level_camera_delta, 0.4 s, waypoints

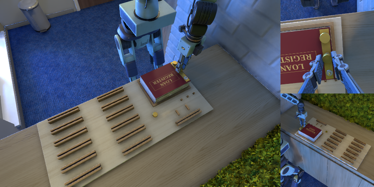R 222 574 477, 0 100 0, 79 0 61, 23. Base. Camera 687, 2 87 49, 100 -3 0

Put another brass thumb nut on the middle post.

R500501499500556500510
